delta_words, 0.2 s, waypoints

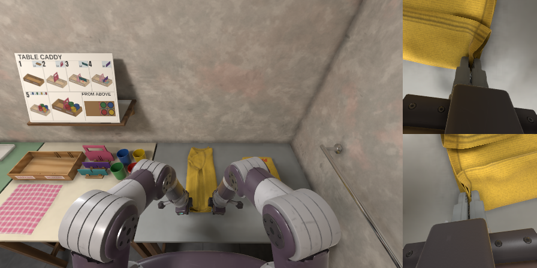R 65 872 374, -13 98 14, 2 -14 99, 7. L -71 872 374, 14 98 14, 2 14 -99, 7. Base. Camera 1668, 0 69 72, 100 0 0

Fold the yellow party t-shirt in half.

R down 2 away 3 tipaway 0 open 1 L right 1 down 2 away 3 open 1 B500500500
